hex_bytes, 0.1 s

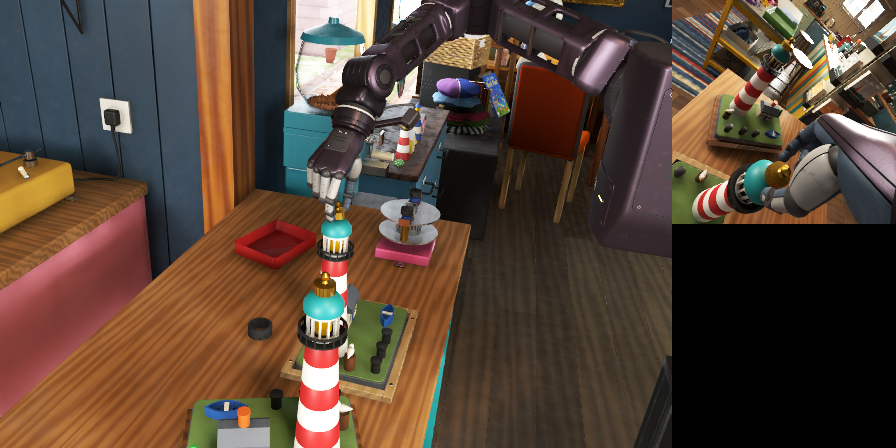R 23 375 817, -1 100 1, -48 0 -88, 20, tips 13 17 104, 12 62 105, 5 36 62, -9 34 55, -18 33 50. Base. Camera 652, 2 44 90, 100 -5 0

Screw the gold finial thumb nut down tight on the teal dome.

8067FC8007FE7FE5D9D69800800800800800800800800800800800800800800800800800800
